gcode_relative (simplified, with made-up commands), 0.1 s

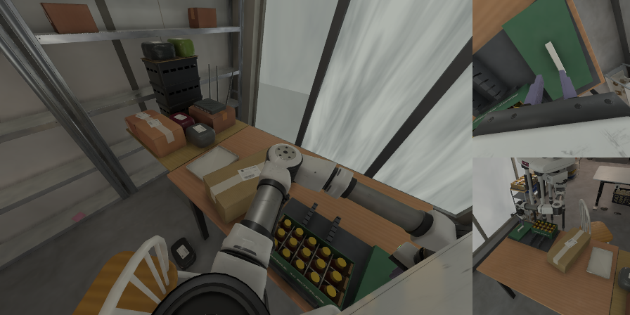R 179 -484 136, -8 -11 -99, -99 -12 10, 32. Base. Head -21 41. Camera 249 -30 669, 70 -26 -66, -35 -94 0

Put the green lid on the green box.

G91 G1 X-5.6 Y-5.6 Z-5.7 A1.8 B-0.8 C3.5 S31.8
